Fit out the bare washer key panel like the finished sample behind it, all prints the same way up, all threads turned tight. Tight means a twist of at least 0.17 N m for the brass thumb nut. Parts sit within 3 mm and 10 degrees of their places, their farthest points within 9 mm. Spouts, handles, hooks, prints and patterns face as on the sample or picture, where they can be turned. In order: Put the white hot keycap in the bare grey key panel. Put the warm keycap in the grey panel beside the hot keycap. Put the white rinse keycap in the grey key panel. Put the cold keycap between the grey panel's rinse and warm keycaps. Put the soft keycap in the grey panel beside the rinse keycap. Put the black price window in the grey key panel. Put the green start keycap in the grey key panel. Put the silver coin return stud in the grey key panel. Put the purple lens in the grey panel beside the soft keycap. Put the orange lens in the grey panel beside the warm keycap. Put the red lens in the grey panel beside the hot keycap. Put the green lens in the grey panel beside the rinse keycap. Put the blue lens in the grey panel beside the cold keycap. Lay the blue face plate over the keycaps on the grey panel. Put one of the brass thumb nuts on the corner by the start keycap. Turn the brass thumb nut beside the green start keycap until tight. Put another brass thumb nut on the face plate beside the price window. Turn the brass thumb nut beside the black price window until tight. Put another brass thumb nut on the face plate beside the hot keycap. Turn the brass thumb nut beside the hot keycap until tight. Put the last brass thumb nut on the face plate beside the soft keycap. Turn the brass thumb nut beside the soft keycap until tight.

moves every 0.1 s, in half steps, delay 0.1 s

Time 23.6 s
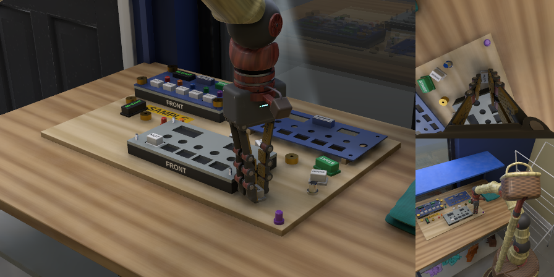C525 R516637500500600500412500452017e465506432

R499492498500500500504
R500484497
R500468497
R499448496
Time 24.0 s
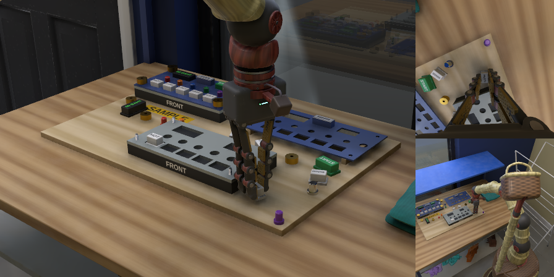C525 R516635500500600500412500452017e464505431

R487440509500498500500
R467446529500492503500
R445462553498486507500
R430476566498480510500
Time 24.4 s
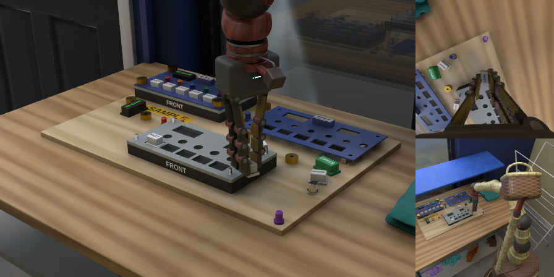C525 R510625505498600500415498448017e460502431

R424488574499478508500
R421494574501478510500
R421494574501478510500
R421496574501480510500
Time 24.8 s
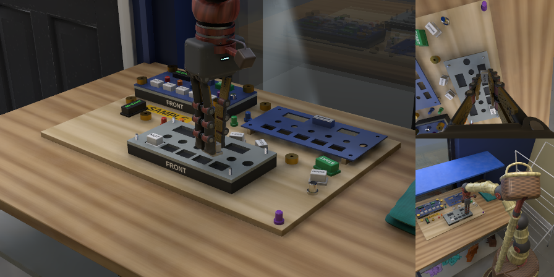C525 R494624520492600498424493435017e457505439

R422500572502480509500
R427502568502480509500
R444506551504484507500
R467512526502492506500
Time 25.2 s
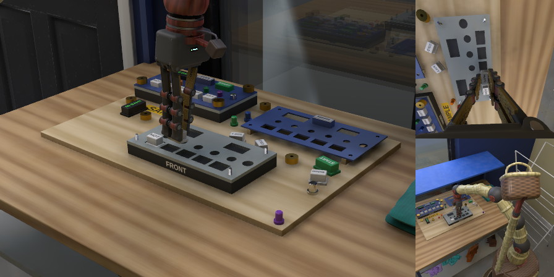C525 R480625534488599496434489426017e453510448

R488512505
hold
hold
hold
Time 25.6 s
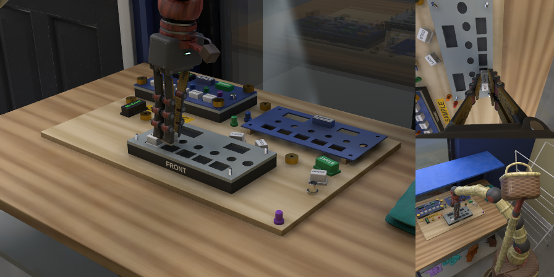C525 R479627535486599497435489425017e453511449

hold
R499506498500498500500
R497512497500494500500
R497514497
R500508497
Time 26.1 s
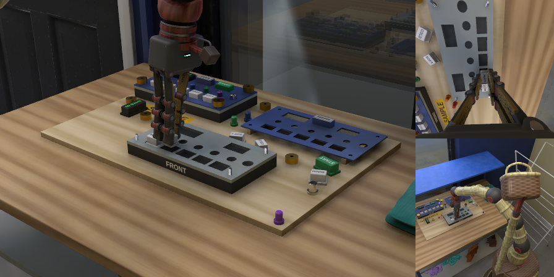C525 R478629535486599496437488424017e454512450

R505502496
R507500496502500499500
R503498497502500493500
R499500498504500489500
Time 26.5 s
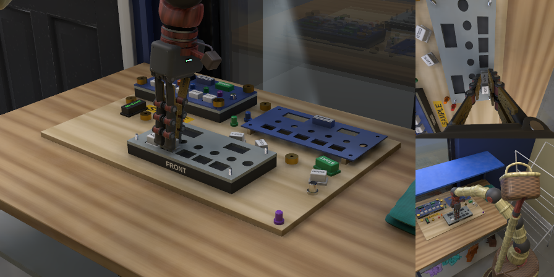C525 R479630535487599497437489423017e454512450

R495502497503500485500
R495502497504500486500
R495502497
hold
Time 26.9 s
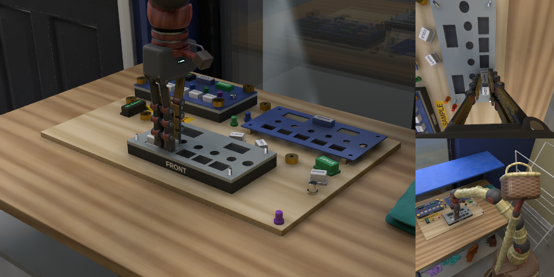C525 R478631535496600499436497423017e450511449

R500496497500500500500
hold
hold
R499496498500500500510
R499496498500500500506
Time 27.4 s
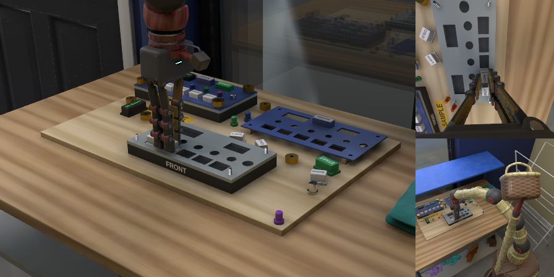C525 R478631535497600499436497423017e450511449

hold
hold
hold
hold
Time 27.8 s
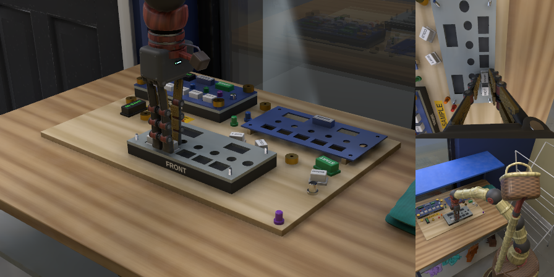C525 R478631535497600499436497423023e450511449

R500492497
R500484497
R506470495502502499500
R516456491502508499500
R540456482502520499517
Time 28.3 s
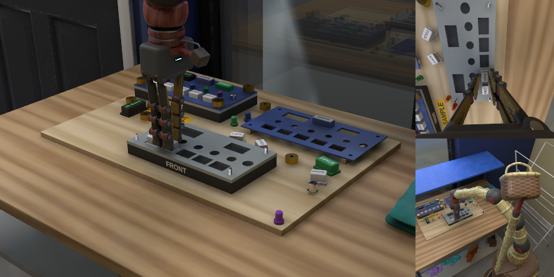C525 R479628535497600500435498424023e450509447

R569468470504536499500
R591484461506546498500
R601492458506552498500
R600496456504552499500
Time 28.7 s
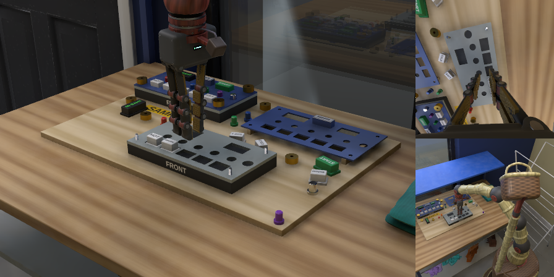C525 R493623529498600503418500442027e456506441

R598496458506552498500
R598496458506552498500
R598496458507552499500
R599496459507552499500
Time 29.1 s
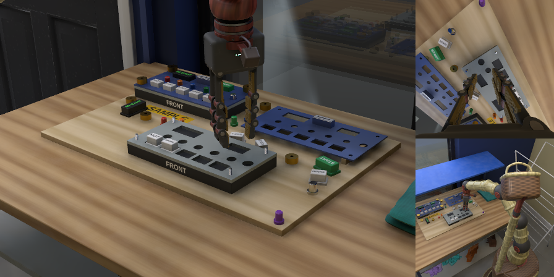C525 R513623521500600507403502476040e464506437

R599498459506552500500
R599502459506550500500
R598506460508550501500
R580518468508542501500
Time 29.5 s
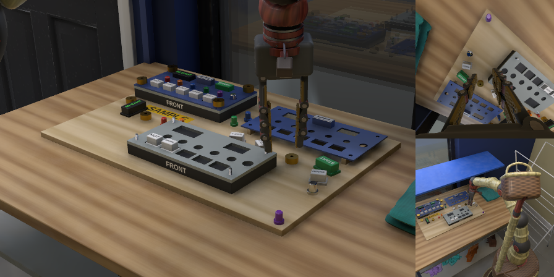C525 R534624514502599511401501512040e472509433

R550534481506526500500
R523542493500512500500
R506532500
R501514502
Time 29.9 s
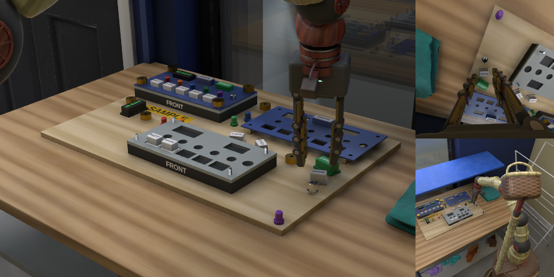C525 R544631511503599513404499529040e477513435

hold
R499498498
hold
hold
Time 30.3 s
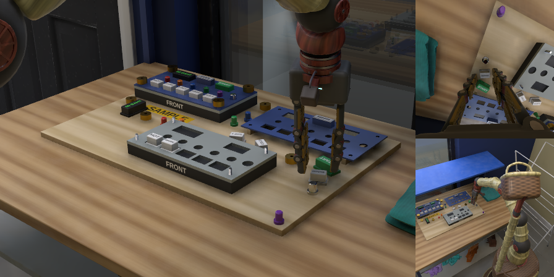C525 R544632511504599513404500529040e477513435

hold
R500506500
R501516502502498499500
R501520502
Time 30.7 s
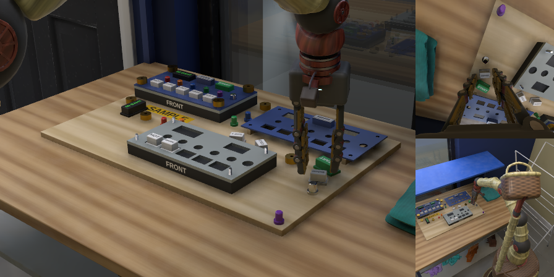C525 R544634512504599513404500528040e478514436

R500514500
R500506500
hold
hold
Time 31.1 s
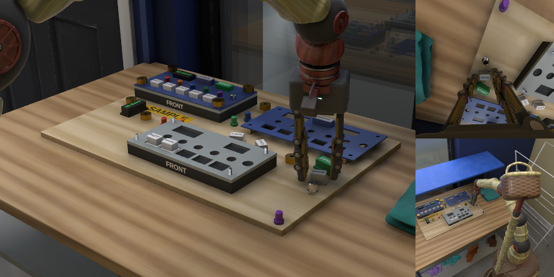C525 R544636512504599513404500528040e479515436

R499496496500500500480
hold
hold
hold
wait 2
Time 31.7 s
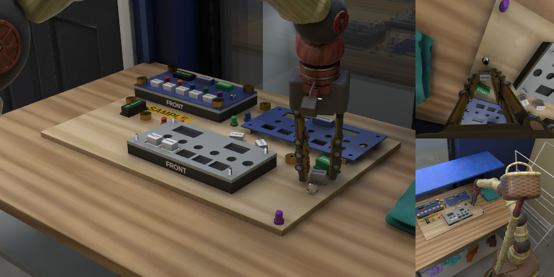C525 R544636512504599513404500528029e479515436

hold
hold
R499496498500500500493
R499488496500500500504
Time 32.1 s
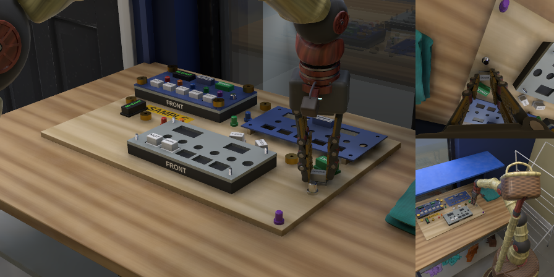C525 R544636512504599513404500528026e478515436

R496478495500502500500
R479462497500506500500
R456454504497510500500
R427456510494516500500
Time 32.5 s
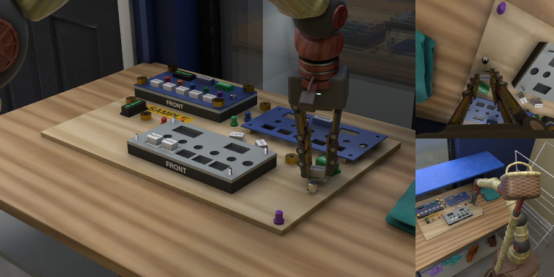C525 R541632512504599513405500530026e475511435

R407470517491522502500
R396482521491526502500
R393488523490526501500
R392492522492526499500
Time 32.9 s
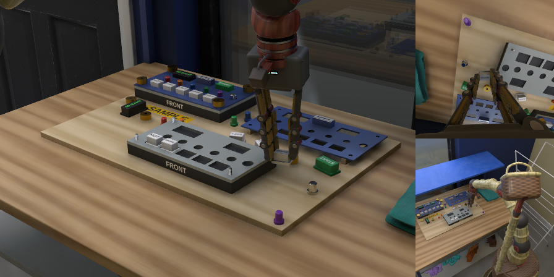C525 R523627516506600507410502544026e464507436

R392492522492526499500
R396492521494526500500
R404492520494524500500
R427494513496518501500
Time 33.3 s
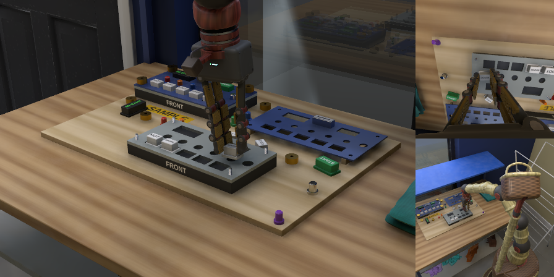C525 R502626520508600500420507559026e454505439

R454496508496510501500
R480496501498504501500
hold
hold
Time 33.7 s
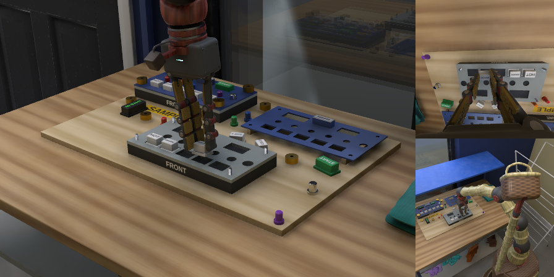C525 R493626522508600497424508565026e452505440

hold
R499504498
R499512498
R499516498
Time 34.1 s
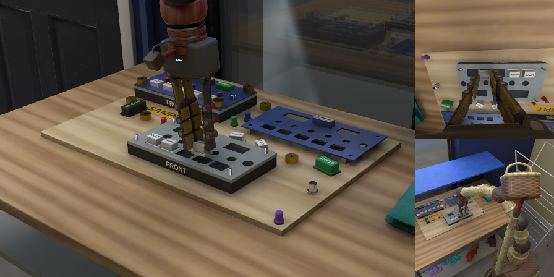C525 R493627522508600497424508564026e452505441

R499510498
R498502501
R500496503
R500498503506502500500
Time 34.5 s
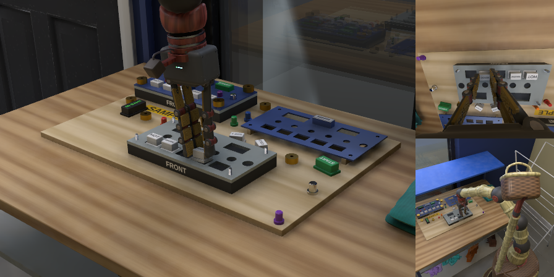C525 R493629523508600497424508564026e452506442

R500500497511502498500
R499502493517500498500
R498502491514500498500
R499502493508500501500
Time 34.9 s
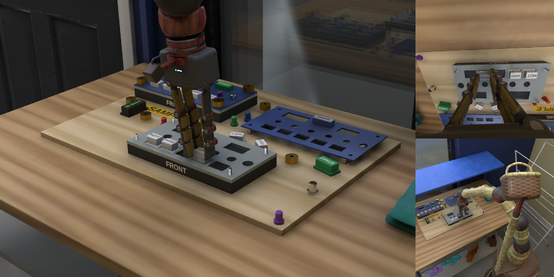C525 R493630522509599505424504565026e451504437

hold
hold
hold
R499496498500500500510
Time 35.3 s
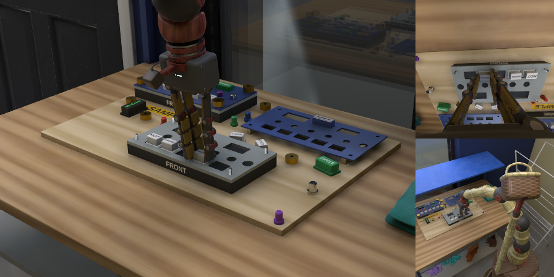C525 R493630522509599507424502565026e451504437

R499496498500500500506
hold
hold
hold
hold
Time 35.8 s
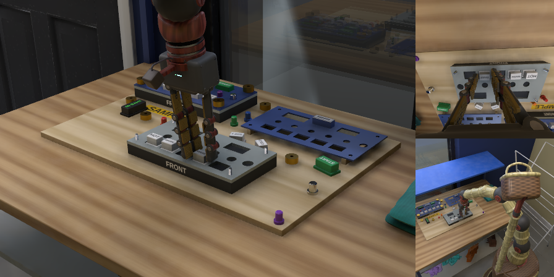C525 R493630522509599507424502565035e451504437

R499490496
R499482496
R507476502505520503500
R523478512512554508500
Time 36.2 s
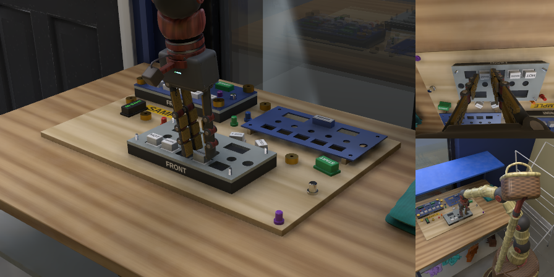C525 R493628522508599508427501568032e451503436

R540482521516584515500
R549490526518600521500
R550494528518608524500
R550498528518610527500
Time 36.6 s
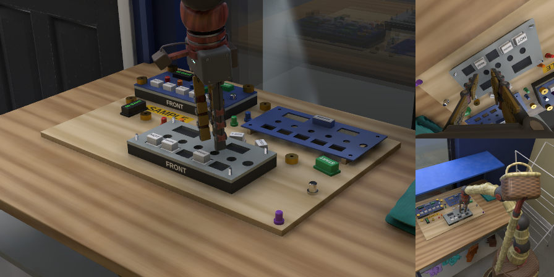C525 R502626527503599515484486598032e457505437

R552496529516610528500
R552496529516610531500
R552496529513608534500
R552498529512608535500
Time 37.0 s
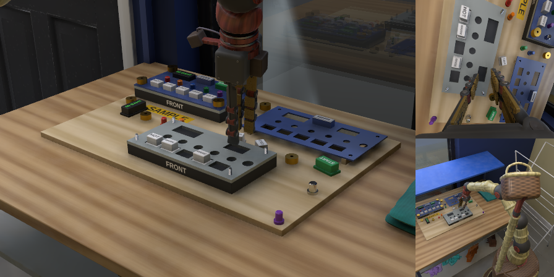C525 R513626534497597525560482578032e464509439

R548506528510602536500
R543512529509590535500
R528518523505564527500
R513520515503532513500
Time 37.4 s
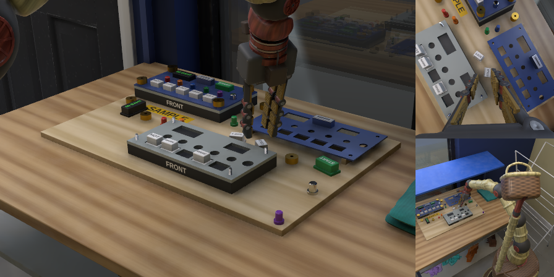C525 R521629540492594533596499528032e472515442

R501514507
R496504501502502499500
hold
hold
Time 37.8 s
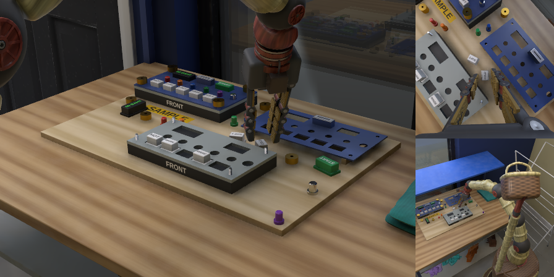C525 R521631541492594534597500523032e472516443

hold
R500508503
R500518506500498500500
R498522507
R498514504500500500479
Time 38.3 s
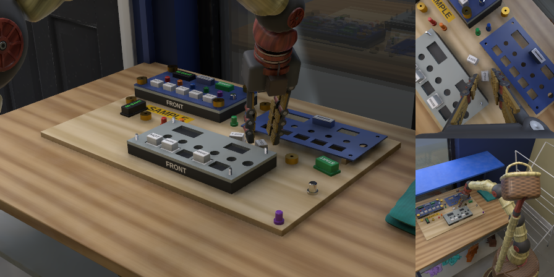C525 R521634542492594533597500524032e473518445

R498504501
hold
hold
hold
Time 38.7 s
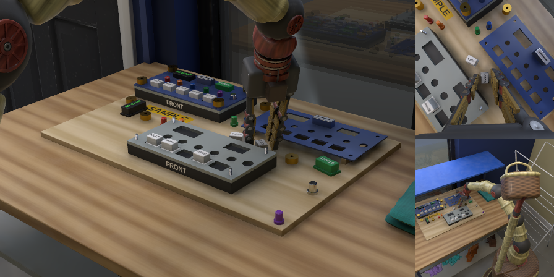C525 R521636543492594533597500524027e473519446

hold
hold
hold
R500494497500500500493
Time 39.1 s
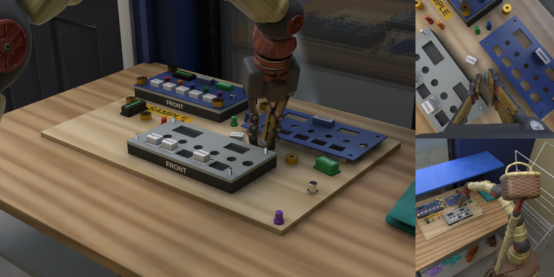C525 R521636543492594533597500524017e473519446

R500486497502500499504
R497476497502496496500
R492458494501482489500
R484446490500464479500
